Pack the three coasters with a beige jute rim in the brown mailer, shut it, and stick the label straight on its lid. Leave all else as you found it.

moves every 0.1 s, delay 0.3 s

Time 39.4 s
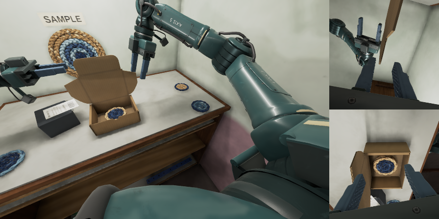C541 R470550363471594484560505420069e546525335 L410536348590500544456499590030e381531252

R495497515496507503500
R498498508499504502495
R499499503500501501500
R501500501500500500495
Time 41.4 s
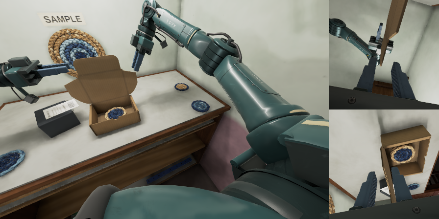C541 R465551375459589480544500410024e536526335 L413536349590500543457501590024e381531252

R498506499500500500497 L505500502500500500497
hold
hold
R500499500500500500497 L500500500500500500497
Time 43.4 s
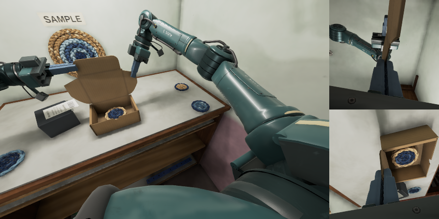C541 R461558374459589480544500410002e535530335 L419536350590500543458482589002e381531252

L502503495517500508500
L502504495518500509500
L502504495518501509500
L501504496518501509500
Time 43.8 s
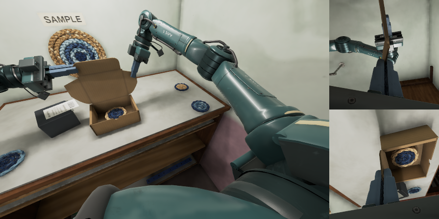C541 R461558374459589480544500410002e536530335 L420537348590500543461457581003e379532250

L501505496517500508500
L501505496517500508500
L501505496517501508500
L501506497518501509500
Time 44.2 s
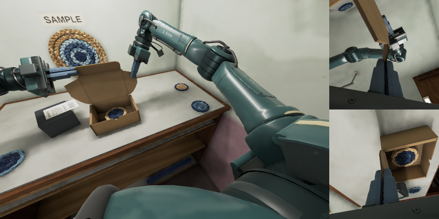C541 R461558374459589480544500410002e536530335 L421538346590500543467436569003e378534248

L501506497518500509500
L501506497517500508500
L500506498517500508500
L500506498517501509500
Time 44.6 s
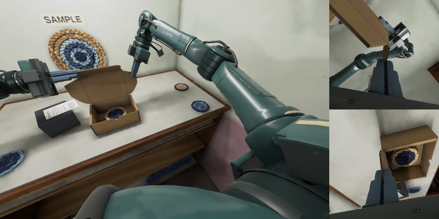C541 R461558374459589480544500410002e536530335 L422540344590500543477415548002e377536246

L500507498517500509500
L500507499517500508500e499505499
L500507499517500508500e499503500
Re499502500 L500507500517501509500e500505500
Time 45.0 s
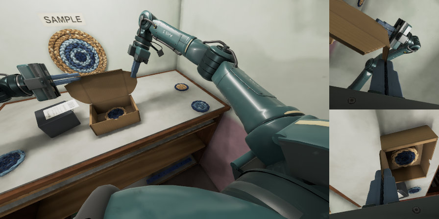C541 R461558374459589480544500410002e536530335 L422543344590500543488404526002e376539245

L499507500517500509500e500507500
L499506500517500508500
L499506500517500508500
L499506501517500509500
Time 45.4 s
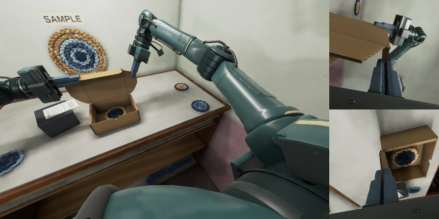C541 R461558374459589480544500410002e535530335 L423545343590500543500400501002e376541245

L499506501517500509500
L499506501516500508500
L499505501512501506500
L499503501508501504500
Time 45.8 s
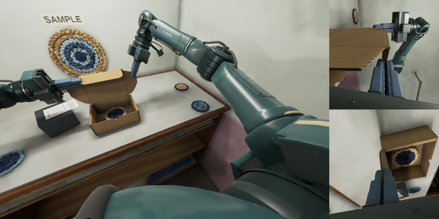C541 R461558374459589480544500410002e535530335 L422547343590500543511404476002e376544245

L499502500504500502500
L500501500
hold
hold
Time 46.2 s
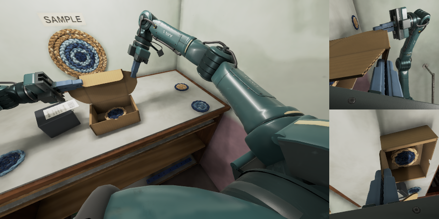C541 R461558374459589480544500410002e535530335 L422549344591500542518410461002e376547246

L499499500500500500533
L499497500
L499490499
L497482497501500500528
L484481492502501502500
L470487488503502505500
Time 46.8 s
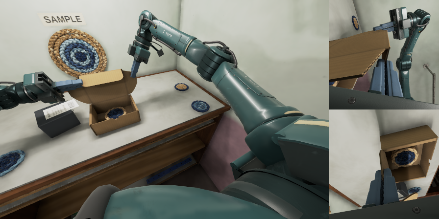C541 R461558374459589480544500410002e535530335 L422548344590500543518410461002e376547245

L472495491504505510500
L486499496505507515500
L496501500506508517500
L496502500507508517500
